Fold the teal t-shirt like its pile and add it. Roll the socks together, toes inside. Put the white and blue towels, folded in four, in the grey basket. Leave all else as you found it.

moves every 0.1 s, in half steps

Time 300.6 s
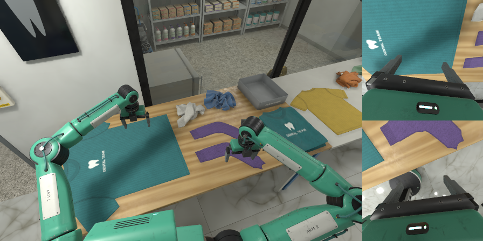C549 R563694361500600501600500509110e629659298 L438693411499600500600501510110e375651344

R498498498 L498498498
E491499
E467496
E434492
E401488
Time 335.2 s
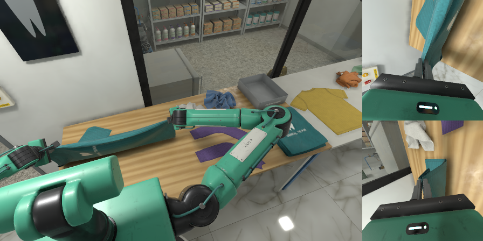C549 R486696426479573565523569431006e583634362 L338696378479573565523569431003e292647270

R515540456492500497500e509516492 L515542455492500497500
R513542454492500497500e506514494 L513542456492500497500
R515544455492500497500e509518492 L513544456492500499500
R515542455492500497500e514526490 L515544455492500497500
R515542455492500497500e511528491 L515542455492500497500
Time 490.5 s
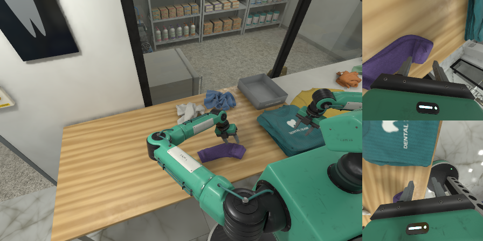C549 R651698403500600500561500421049e741638379 L570731409545588484583453470056e475664359

L505500491511504526504
L507500492512506527500
L509502492512504527505
L509502490511504526500
L511500491511504526505
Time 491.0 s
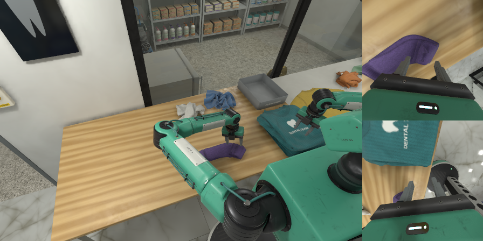C549 R651698403500600500561500421049e741638379 L572732407523597492590476464065e483656367

L511500491511504526500
L511500491511504526503e547470532
L511500491509504524500e545472529
L511498491509504519500
L509498492506502514500
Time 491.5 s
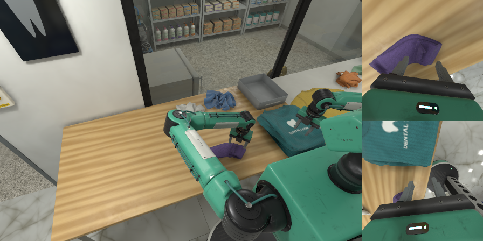C549 R651699403500600500561500421049e741638379 L576732406497600502591503459073e494649375

L504498493503502509500
L501498496503502505500
L499498497
hold
hold
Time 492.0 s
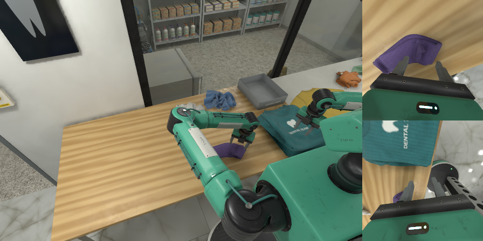C549 R651698403500600500561500421049e741638379 L576732405492600504590508458073e497647376

L504502495500500500497
L508506494
L513510492500504500492
L516514490500504500481
L518518489500504500500
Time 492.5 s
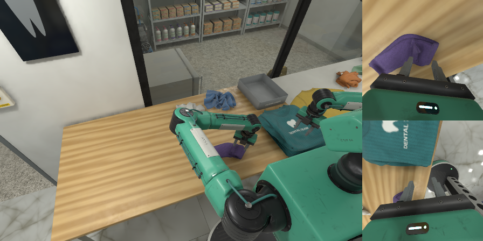C549 R651698403500600500561500421049e741638379 L580735404492600504590509456051e499649377

L516522490500506500492
L511524493500506500500
L506526494500504500500
L501528496
L499528497
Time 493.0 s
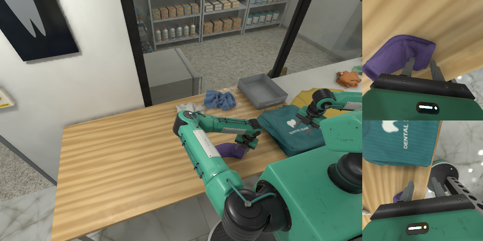C549 R651698403500600500561500421049e741638379 L582743403492600504588509453043e503654378

L498526499
L496522499e504512499
L497518497e506504502
L499512497e506504502
Le504504501
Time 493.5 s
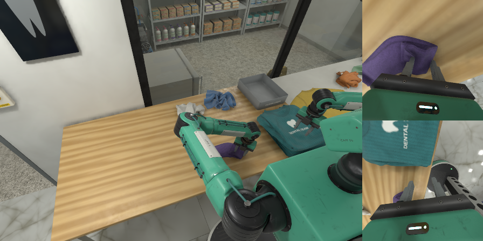C549 R651698403500600500561500421049e741638379 L582748403492600504588509453043e504657378

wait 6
L498502499
hold
L499502497
hold
hold
L499502497
hold
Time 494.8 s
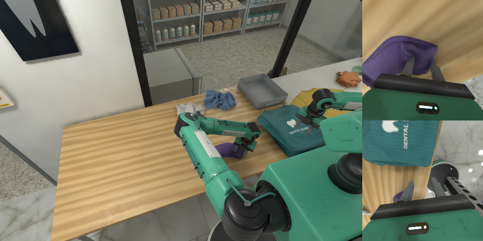C549 R651698403500600500561500421049e741638379 L582748403492600504588509453043e504657378

hold
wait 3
L496502499500500500495
hold
L496502501499500497495
L494502500
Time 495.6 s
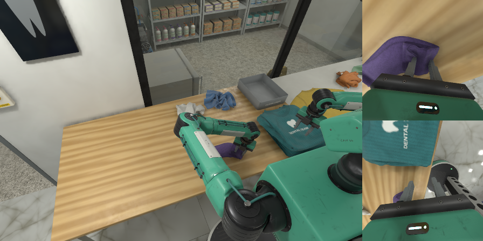C549 R651698403500600500561500421049e741638379 L581748403492600504588508453033e504657378

L494502498500500500495
L496502499
L496502499500500500495
L494502500
L494502498499502497495
